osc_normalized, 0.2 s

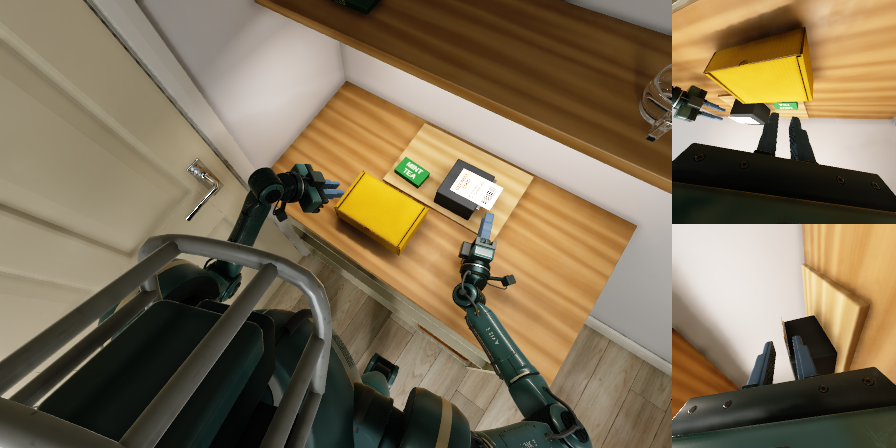R 564 -222 88, 99 12 -4, -4 -1 -100, 26. L 454 145 179, 53 -42 -74, 62 78 1, 16. Base. Camera 157 -123 953, 26 27 -93, 45 -88 -13

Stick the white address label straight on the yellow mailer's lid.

[0.080, 0.007, 0.004, 0.000, 0.000, 0.007, 0.54, 0.000, 0.000, 0.000, 0.000, 0.000, 0.000, 0.70, 0.000, 0.000, 0.000]
